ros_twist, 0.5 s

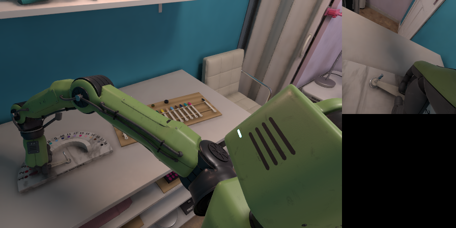R 513 -487 25, 2 -24 -97, 6 97 -24, 4, tips 17 31 107, 19 57 106, 7 43 70, -10 41 63. Base. Camera 248 65 659, -27 -72 -64, -95 31 4

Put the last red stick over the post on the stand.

twist: {linear: {x: 0.001, y: 0.000, z: 0.008}, angular: {x: 0.00, y: 0.00, z: 0.00}}
gripper: {position: 0.005}
thumb: {thumb_x: 0.000, thumb_y: 0.002, thumb_z: -0.002}
index: {index_x: -0.001, index_y: 0.004, index_z: 0.001}
middle: {middle_x: 0.000, middle_y: 0.000, middle_z: 0.000}
ring: {ring_x: 0.000, ring_y: 0.000, ring_z: 0.000}
cmd_vel: {linear: {x: 0.000, y: 0.000}, angular: {z: 0.000}}
